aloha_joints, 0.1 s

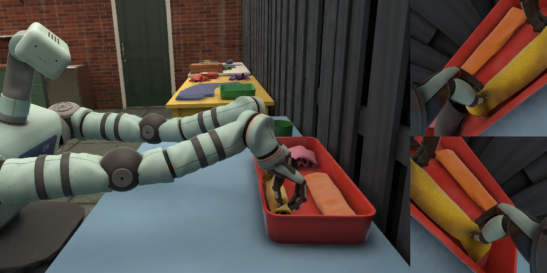R joints 106 7 17 25 18 -93 42, 787 -73 46, -12 0 -99, 99 -1 -12, 7, tips 12 29 104, 18 48 105, 3 49 104. L joints 105 9 17 27 20 -93 39, 793 96 48, -11 0 -99, -99 1 11, 6, tips 13 -30 104, 18 -48 105, 3 -49 105. Torso joints 89. Base. Camera 640 -767 425, -5 96 -29, 100 4 -4
[1.836, 0.150, 0.298, 0.464, 0.344, -1.625, 0.679, 0.08, 0.013, -0.030, 0.104, 0.018, -0.048, 0.105, 0.003, -0.049, 0.105, 1.859, 0.114, 0.303, 0.432, 0.308, -1.617, 0.730, 0.08, 0.012, 0.029, 0.104, 0.018, 0.048, 0.105, 0.003, 0.049, 0.104, 0.089, 0.000, 0.000, 0.000]

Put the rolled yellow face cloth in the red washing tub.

[1.834, 0.155, 0.273, 0.434, 0.324, -1.542, 0.658, 0.00, 0.014, -0.040, 0.101, 0.018, -0.041, 0.103, 0.004, -0.048, 0.104, 1.849, 0.119, 0.281, 0.422, 0.292, -1.550, 0.711, 0.00, 0.014, 0.038, 0.101, 0.017, 0.043, 0.102, 0.004, 0.047, 0.103, 0.089, 0.000, 0.000, 0.000]
